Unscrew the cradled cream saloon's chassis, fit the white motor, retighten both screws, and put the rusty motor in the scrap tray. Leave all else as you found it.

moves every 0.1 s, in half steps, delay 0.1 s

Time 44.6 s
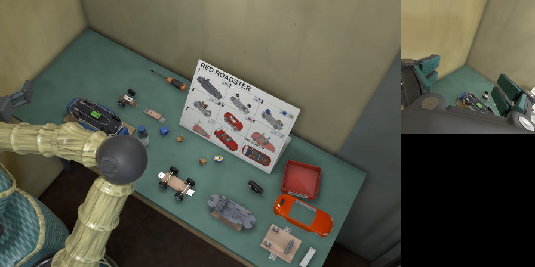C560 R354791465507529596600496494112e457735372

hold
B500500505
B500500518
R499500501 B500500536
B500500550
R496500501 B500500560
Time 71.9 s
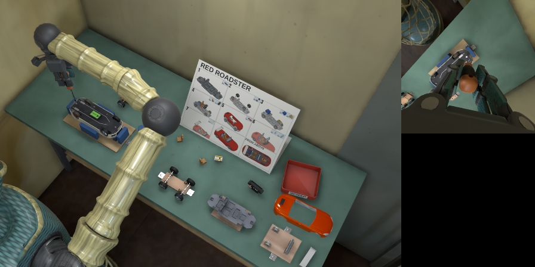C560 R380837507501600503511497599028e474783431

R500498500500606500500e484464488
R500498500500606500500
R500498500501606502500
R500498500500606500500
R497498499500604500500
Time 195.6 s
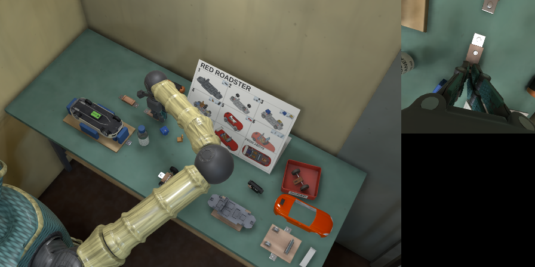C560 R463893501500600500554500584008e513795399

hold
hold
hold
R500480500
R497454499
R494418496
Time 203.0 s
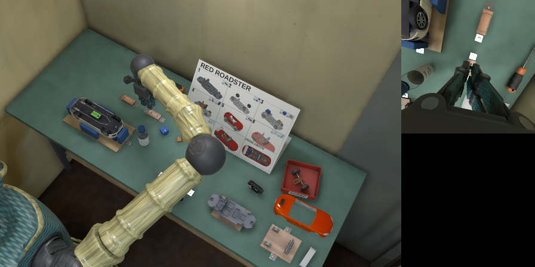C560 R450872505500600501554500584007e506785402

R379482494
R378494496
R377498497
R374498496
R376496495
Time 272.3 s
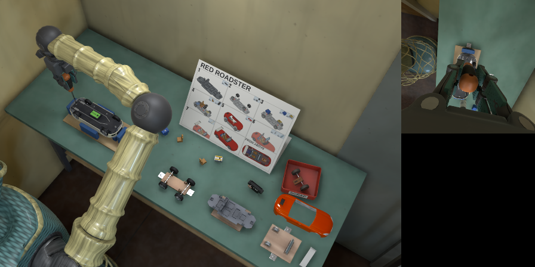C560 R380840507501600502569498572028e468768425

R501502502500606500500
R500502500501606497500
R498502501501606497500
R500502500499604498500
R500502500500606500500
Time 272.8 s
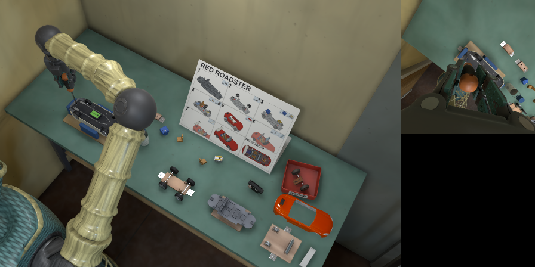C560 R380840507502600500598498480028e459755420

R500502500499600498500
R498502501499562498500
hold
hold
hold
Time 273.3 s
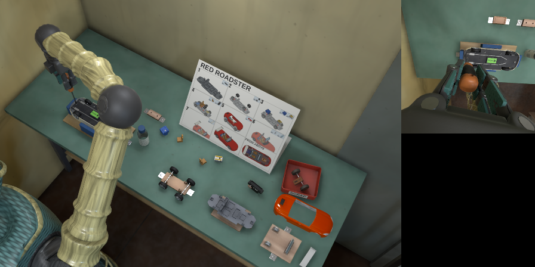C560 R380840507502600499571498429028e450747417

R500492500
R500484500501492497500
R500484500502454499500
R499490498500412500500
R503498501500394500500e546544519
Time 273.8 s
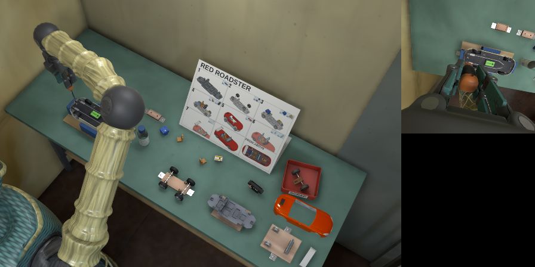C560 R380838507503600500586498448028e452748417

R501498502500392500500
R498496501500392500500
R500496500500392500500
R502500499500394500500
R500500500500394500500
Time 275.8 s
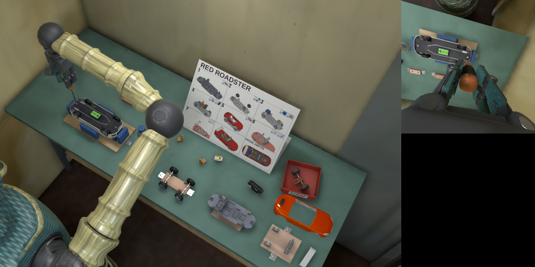C560 R381838507498600500419498559028e476788433

R500516500500506500500
R500510500500526500500
R500504500500550500500
R500502500500576500500
R500502500499594498500
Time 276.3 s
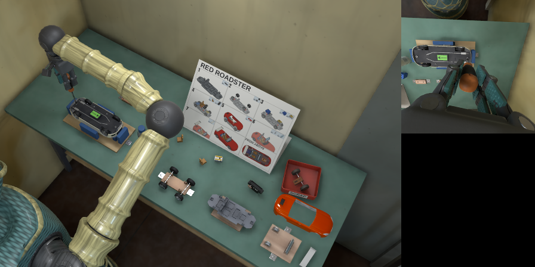C560 R381841507498600501438498579028e476787432

R498502501499598498500
R500502500500600500500
R500502500502600499500
R500502500502600499500
R498502501501600497500
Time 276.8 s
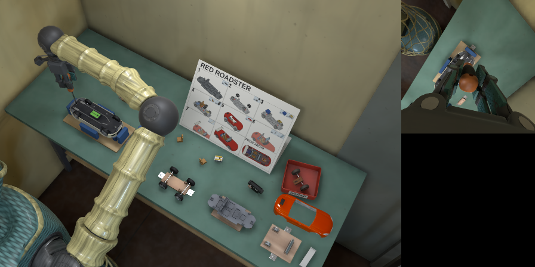C560 R381841507499600502528499596028e473776428

R498502501501600497500
R500502500502602499500
R500502500502602499500
R500502500499600498500
R500502500499600498500
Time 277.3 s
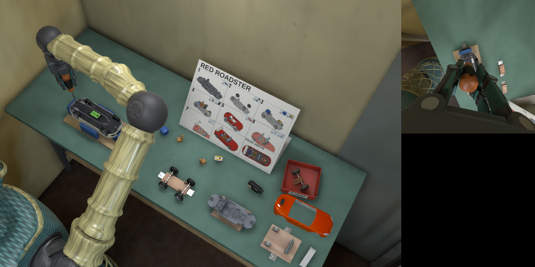C560 R381841507501600501595499532028e466764423

R500504500499600498500
R500502500499594498500
R500502500501558497500
R500502500501520497500
hold
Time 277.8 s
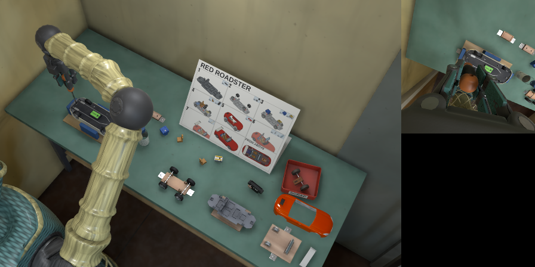C560 R380840507502600500592498460028e457753419

hold
hold
R500494500
R500484500501490497500
R500484500502454499500
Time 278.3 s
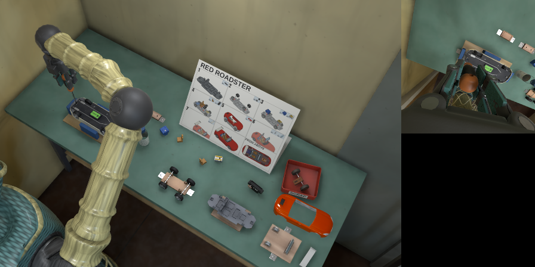C560 R381840507502600500592498461028e456753419

R500490500500414500500
R501496502500394500500
R501498502500392500500
R500496500499392498500
R500496500499392498500
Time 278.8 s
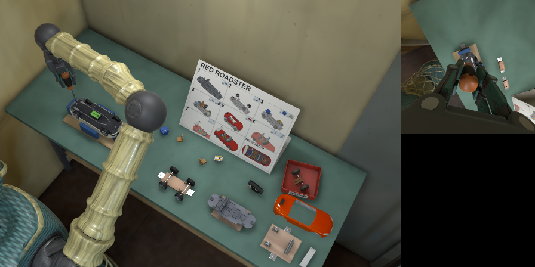C560 R381837507502600502590498543028e465762423

R498500501500392500500
R498500501500392500500
R500500500500392500500
R500500500500394500500
R500502500500394500500
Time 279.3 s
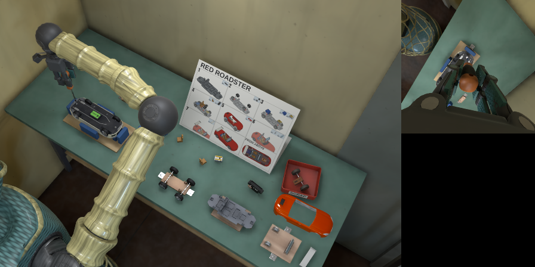C560 R381837507499600502509498600028e472776428

R500500500499396498500
R500500500501396497500
R497500499500398500500
R500500500500398500500
R500500500500398500500
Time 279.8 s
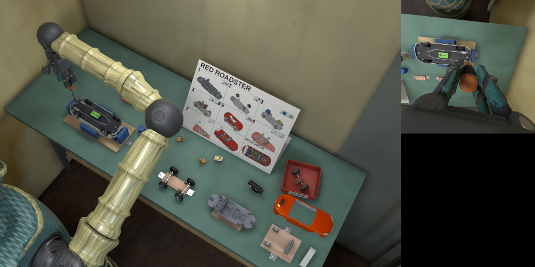C560 R380837507498600501422498563028e476787432

R500500500500428500500
R497500499500470500500
R497500499
hold
hold
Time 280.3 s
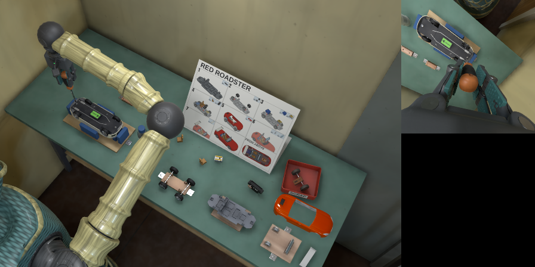C560 R380837507498600500403498525028e477793434

hold
R500506500
R500512500
R500516500500498500500
R499516498500502500500
R499510498500526500500
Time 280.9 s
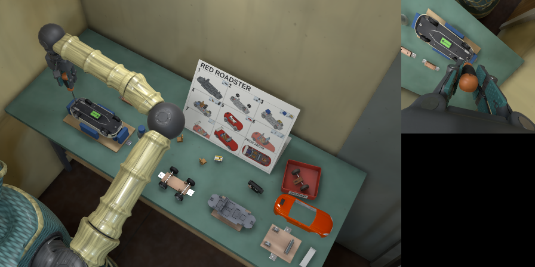C560 R380840507498600500403498524028e477794435

R500504500500552500500
R500502500500576500500
R500502500500596500500
R498502501500604500500
R499502503500604500500
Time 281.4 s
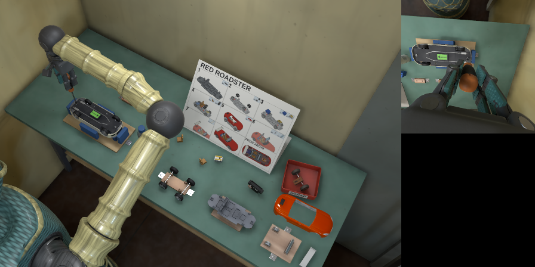C560 R381841507498600501438498578028e477789432

R501502502500604500500
R500502500502604499500
R500502500502604499500
R498502501502604499500
R499502503501604497500
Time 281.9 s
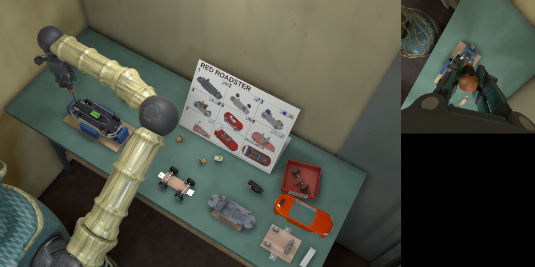C560 R381841507499600502531499595028e473777428

R499502503501604497500
R501502502502604499500
R500502500502604499500
R500502500501604497500
R500502500501598497500
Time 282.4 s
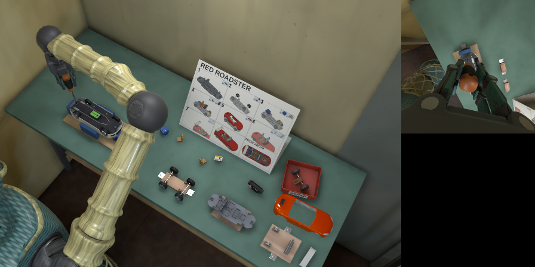C560 R381841507501600501596499527028e466764424

R500502500501562497500
hold
R501502502499506498500
hold
hold
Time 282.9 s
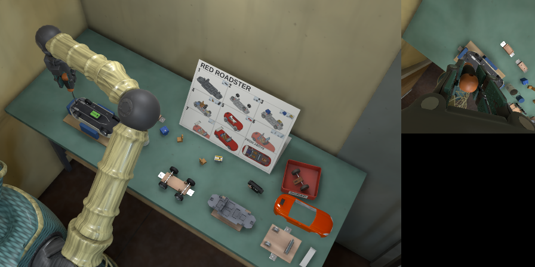C560 R380841507501600500599499489028e461758421

R500502500501532497500
R500502500499562498500
R500504500499574498500
R500504500499570498500
R500504500499544498500
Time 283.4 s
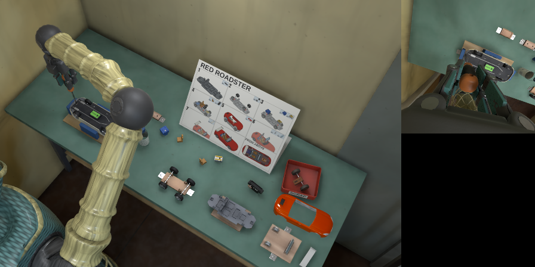C560 R380841507501600500586499449028e457754419

hold
hold
R500504500499494498500
R500502500499488498500
R502492499499488498500
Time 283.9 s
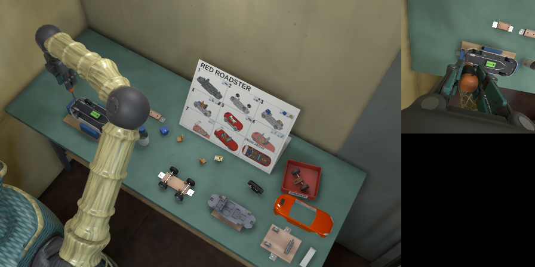C560 R380841507502600500581498441028e455752419

R503482501499496498500
R517482510500506500500
R534486522498516501500
R562490543497532503500
R587488560496546506500
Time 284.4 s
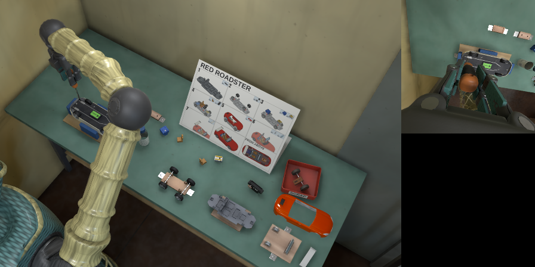C560 R386837511502600498577498436028e456752418

R601484565496552506500
R603484566498554505500
R599488566498554505500
R599494568498554505500
R599498568499554507500
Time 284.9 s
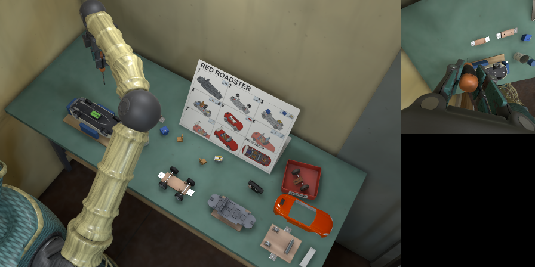C560 R413834529493600496537498407028e462757420

R602502569501554506500
R601506567502554505500
R599510568503554507500e527554527
R597522567503556507500e530562528
R590540561503558507500e520556526
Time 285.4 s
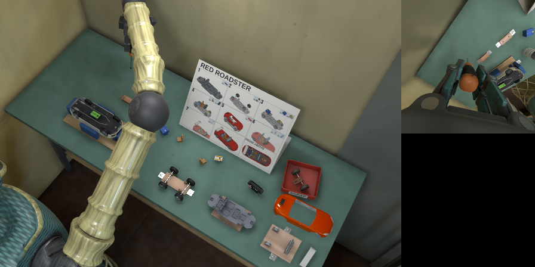C560 R441835547485599501486499401028e467769427

R565562544504554505500
R535580524504544505500
R514584511503534503500
R502574504503524503500
R497556499503514501500
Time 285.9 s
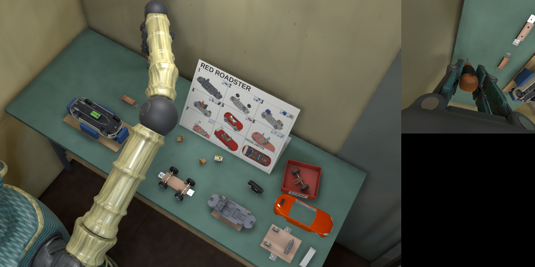C560 R454854556483598511446500416028e472780431

R497532499502504499507
R500514500500500500500
R499504498
R506502493499500498500
R515504489498500495500
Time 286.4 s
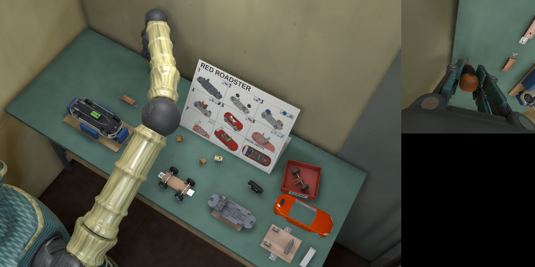C560 R454861556483598512443500418029e474782431

R526512484494500492500
R531520480492500491500
R533530477490500487500
R533536475490500487500
R534538474489500485500
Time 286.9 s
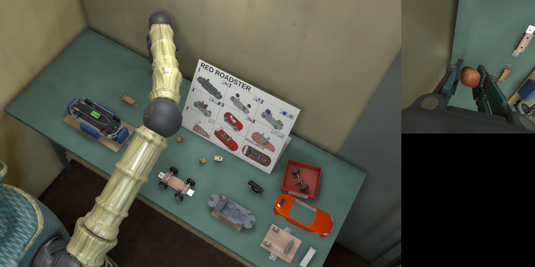C560 R462865550491599507443501418029e475781429

R536538473489500485500
R535542476491500489500
R532548477495500493500
R531554480
R527554482
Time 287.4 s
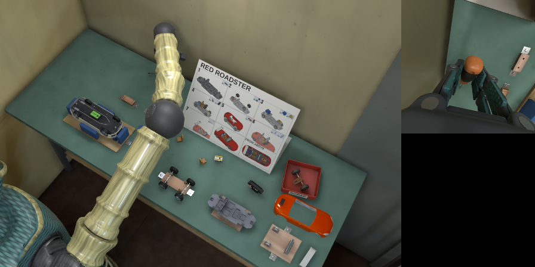C560 R471876544500600501443500418029e477782429

R520554485
R515554489499500498500
R510550493
R507540495
R505526496
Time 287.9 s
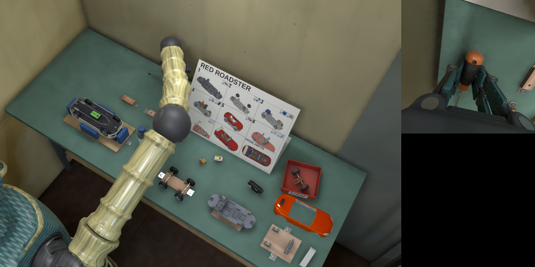C560 R476890541499600501443500418029e482788428

R503516497
R500510500
R500506500
R500504500
hold
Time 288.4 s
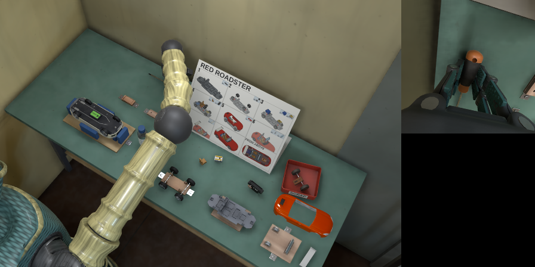C560 R476894540499600501443500418029e483789428

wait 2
R498500501497500499510
R498500501497500499504
R498500501499500498500
hold
R500496500500500500517
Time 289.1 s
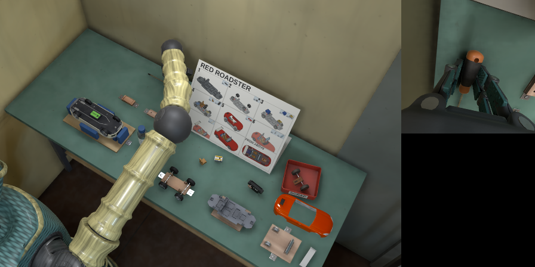C560 R476894540500600500443500418033e482790429

hold
hold
R498500501
hold
hold
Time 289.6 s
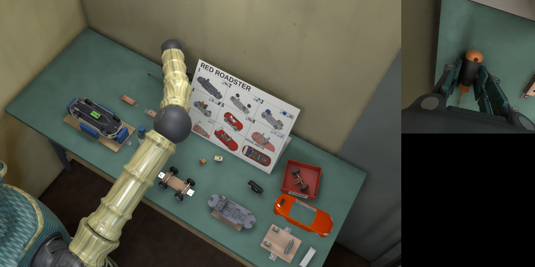C560 R476894540500600500443500418044e482790429

hold
hold
R499482498
R499462498
R494440492e492460486
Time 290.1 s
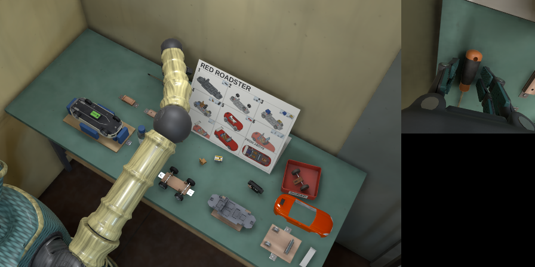C560 R476891540500600500443500418050e482789429

R486426482501498497540e491442474
R474412470509486490540
R462408458518472481540
R457418456527460477540
R453434457533454475524
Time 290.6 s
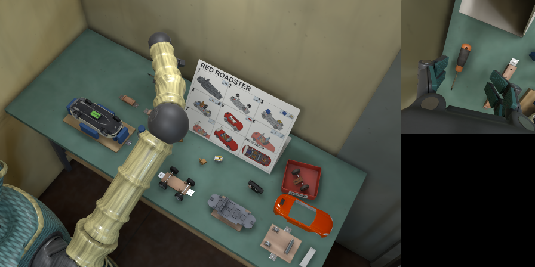C560 R470870533509599511456514411101e480770418

R455448461536452478500
R454450464538450481500
R454452464539452485500
R455454463541454489500
R461462471533462495500
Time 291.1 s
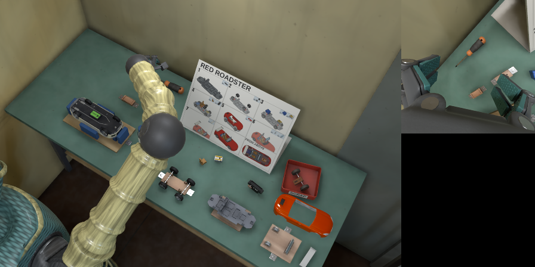C560 R457855522512585551504551414112e479747395

R473474479522474499500
R487490490511486500500
hold
hold
hold
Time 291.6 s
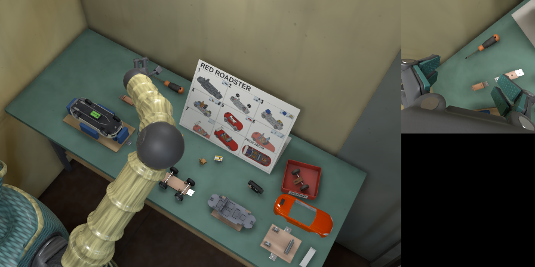C560 R452851518504577564519562424112e478741384

hold
hold
hold
hold
hold
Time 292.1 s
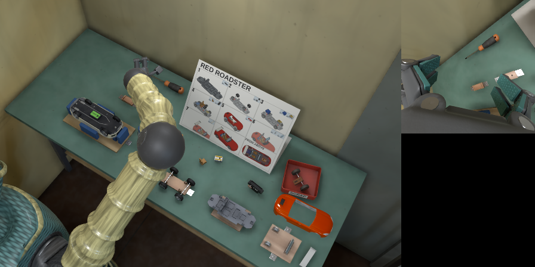C560 R452851518504577564519562424112e478741385

hold
hold
hold
hold
hold
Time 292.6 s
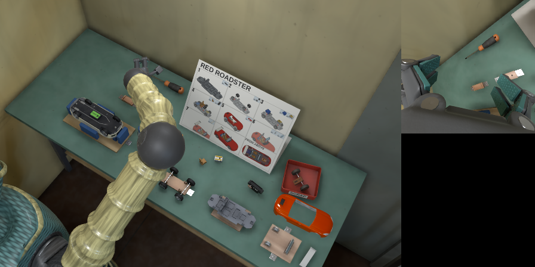C560 R452851518504577564519562424112e478741385

done
